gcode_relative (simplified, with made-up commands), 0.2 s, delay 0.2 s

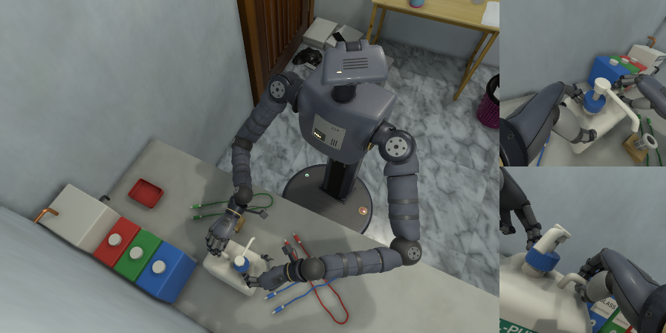R 664 -74 968, 67 11 -73, 72 13 68, 10, tips 14 32 124, 20 57 125, 3 57 125, -13 57 122, -28 54 109. L 623 56 967, -6 -77 -64, -100 9 -1, 69, tips 16 -6 124, 24 -92 125, 7 -87 125, -10 -40 66, -21 -39 60. Base. Camera 750 312 2147, -31 -39 -87, -63 76 -11

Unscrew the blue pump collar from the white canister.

T1 G91 G1 X0.0 Y0.0 Z0.0 A0.0 B0.0 C0.0 S0.0
T2 G91 G1 X34.7 Y-8.2 Z0.1 A-0.1 B-0.2 C-0.6 S67.1
T2 M100 (index) 0.1 -3.8 0.5
